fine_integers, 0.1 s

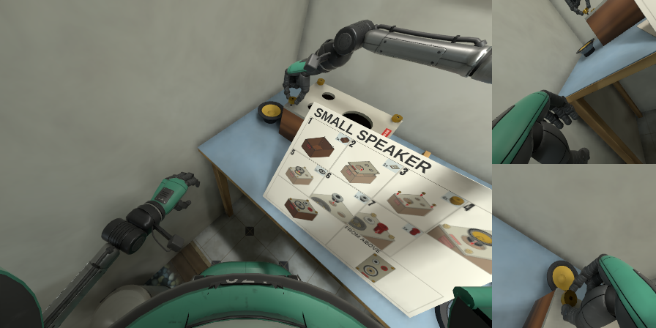R 620 -156 161, 0 -1 -100, 77 64 -1, 11, tips 16 28 124, 16 62 125, 7 45 63, -10 43 56, -22 41 51. L 369 166 -6, 39 -15 -91, -84 35 -41, 46, tips 15 -17 124, 21 -77 125, 4 -77 125, -13 -77 121, -27 -79 109. Base. Head 0 50. Camera 122 -10 526, 56 1 -83, 0 -100 -1
62038,-15583,16106,-13407,-28402,100,1094,1576,2789,12380,1584,6238,12515,679,4528,6283,-990,4281,5601,-2172,4140,5086,36912,16588,-571,-15898,23694,-5029,4552,1516,-1676,12419,2110,-7735,12491,393,-7719,12545,-1263,-7722,12146,-2734,-7930,10939,0,0,0,-15,8721

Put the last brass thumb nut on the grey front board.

62060,-15609,15903,-13414,-28406,97,0,1683,4126,11995,1770,4909,12097,678,4541,6292,-1002,4306,5589,-2134,4141,5079,36898,16571,-589,-15899,23693,-5030,4584,1524,-1660,12419,2120,-7799,12569,445,-7759,12541,-1260,-7727,12143,-2776,-7896,10898,2,-1,1,-17,8717
